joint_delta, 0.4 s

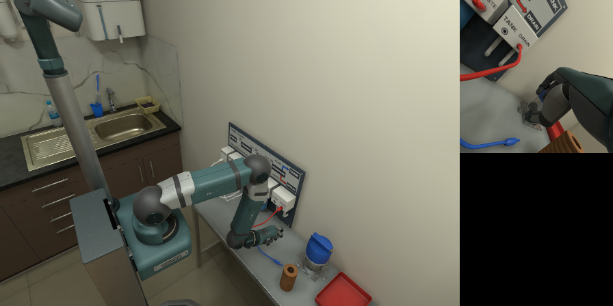R joints 13 74 121 -84 -2, 535 -99 929, 51 -15 -85, 83 -16 53, 12, tips 17 28 107, 17 66 108, 7 43 74. Torso joints 859. Base. Camera -49 -564 1933, 45 67 -59, 84 -55 3

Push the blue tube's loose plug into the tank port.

R507520455591225499t500500500i500500500m500500500 B500500500
